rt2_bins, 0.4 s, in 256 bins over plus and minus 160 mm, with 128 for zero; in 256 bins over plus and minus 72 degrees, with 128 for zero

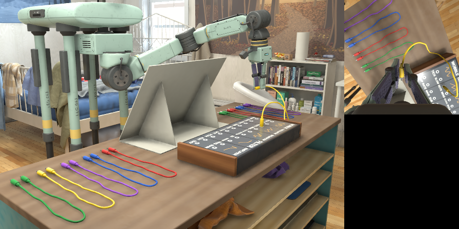R 737 298 158, 4 11 -99, 89 -46 -1, 11. Base. Camera 1338 -927 368, -64 73 -24, 76 65 0

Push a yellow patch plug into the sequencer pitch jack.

0 179 115 128 131 126 167 234 128 128 128
